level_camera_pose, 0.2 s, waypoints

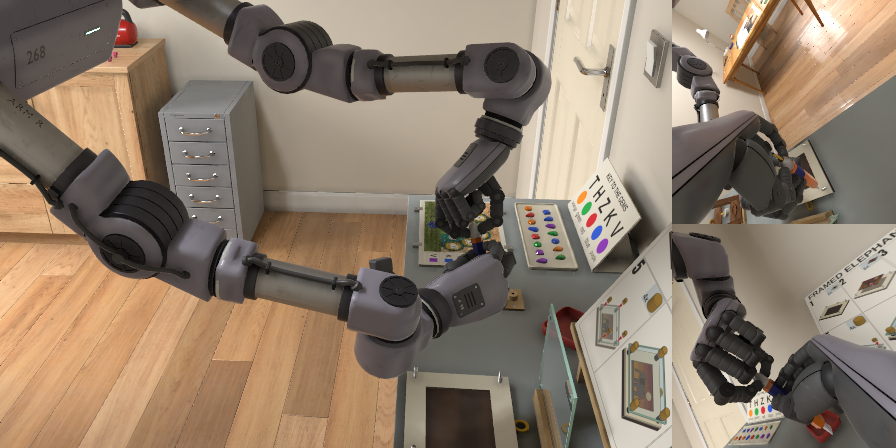R 189 519 836, 28 19 94, 90 -40 -19, 8, tips 15 34 124, 21 58 124, 5 57 124, -12 43 56, -28 40 51. L 182 499 844, 24 92 -31, 97 -22 11, 2, tips 16 -34 108, 22 -57 109, 5 -45 63, -12 -42 56, -28 -39 51. Base. Camera 712, -1 49 87, 100 3 0
R547630459528519594590460481008t500500500i500500500m500500500r500500500l500500500 L546625461524592469597478511002t500500500i500500500m500500500r500500500l500500500 B500500500

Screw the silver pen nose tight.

R547630459528519594590460481000t505536482i499486494m500481489r500499500 L546625461524592469597478511000t500501500i500499500m500501501r500501500l500501502
